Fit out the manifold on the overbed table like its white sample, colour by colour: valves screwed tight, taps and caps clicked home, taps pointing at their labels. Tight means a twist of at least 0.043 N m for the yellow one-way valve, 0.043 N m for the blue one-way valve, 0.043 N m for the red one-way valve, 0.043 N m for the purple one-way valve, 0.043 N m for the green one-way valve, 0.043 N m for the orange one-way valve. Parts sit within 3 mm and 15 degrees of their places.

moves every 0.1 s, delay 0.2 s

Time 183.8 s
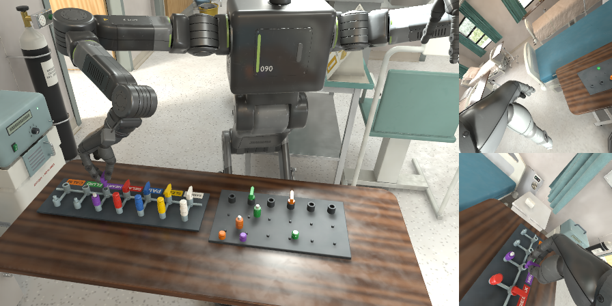C534 R425633419500600500401500515003t515536624i524553626m506555625r490543556l478542551e405566476 L610561437500600500490500600096t515512623i521394624m504394625r487393622l472396602e666557491

hold
R501499500
R502499499
hold
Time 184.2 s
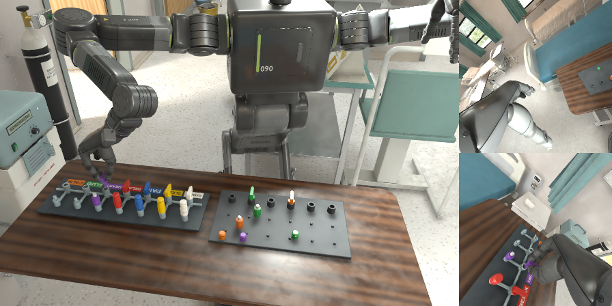C534 R425633419500600500401500515003t515536624i524553626m507555625r490543556l478542551e405566476 L609561437500600500491500600096t515512623i521394624m504394625r487393622l472396602e666557491

R502499500
hold
hold
hold
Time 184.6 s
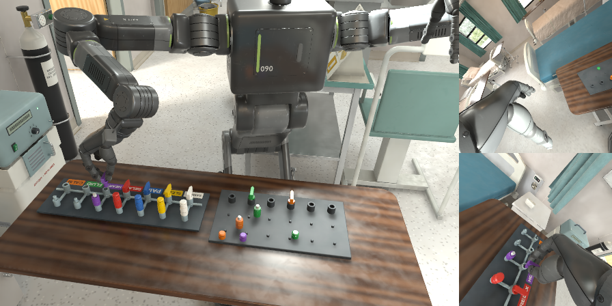C534 R425633419500600500401500515003t515536624i524553626m507555625r490543556l478542551e405566476 L610561437500600500491500600096t515512623i521394624m504394625r487393622l472396602e666557491

R499503500
R498507499500499500500
R498510500e499507500
R499510500e499508500
R500509500
